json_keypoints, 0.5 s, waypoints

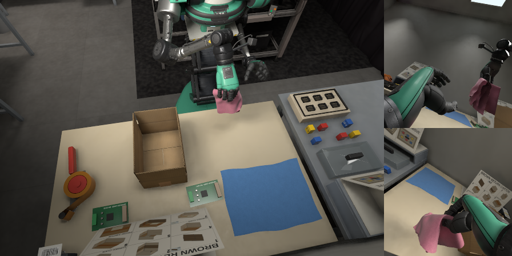R 589 -64 1054, -3 13 -99, 100 -3 -3, 0, tips 15 37 125, 22 51 126, 4 53 128, -13 47 122, -27 49 109. L 423 100 964, 81 -58 0, -40 -56 -73, 52, tips 15 -13 124, 21 -80 125, 4 -81 125, -13 -81 122, -27 -83 109. Base. Camera 1092 -308 1711, -50 9 -86, 17 99 0
{"right": {"points": [592.0, -78.7, 1173.3, 578.8, -63.4, 1054.6, 598.8, -63.9, 1054.0], "thumb": [14.6, 37.0, 125.2], "index": [22.0, 50.6, 125.8], "middle": [4.2, 52.9, 127.9], "ring": [-12.8, 47.2, 121.6], "little": [-27.4, 49.0, 108.7]}, "left": {"points": [325.4, 170.5, 964.0, 408.4, 80.3, 937.9, 437.2, 120.5, 990.6], "thumb": [15.0, -13.2, 124.3], "index": [21.5, -80.1, 125.5], "middle": [3.7, -80.9, 125.4], "ring": [-12.5, -81.3, 121.6], "little": [-27.1, -83.2, 109.3]}, "base": [0.0, 0.0, 0.000]}

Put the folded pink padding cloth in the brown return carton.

{"right": {"points": [588.5, -72.1, 1173.4, 578.0, -55.1, 1054.6, 597.8, -59.6, 1054.0], "thumb": [21.2, 80.7, 101.4], "index": [18.0, 25.8, 113.1], "middle": [5.5, 36.9, 118.9], "ring": [-12.8, 47.1, 121.5], "little": [-27.3, 48.9, 108.7]}, "left": {"points": [326.2, 171.3, 964.6, 409.2, 81.0, 938.6, 438.0, 121.2, 991.3], "thumb": [15.2, -13.8, 124.3], "index": [21.5, -80.3, 125.5], "middle": [3.7, -81.1, 125.5], "ring": [-12.5, -81.5, 121.7], "little": [-27.2, -82.3, 109.3]}, "base": [0.0, -0.1, 0.000]}
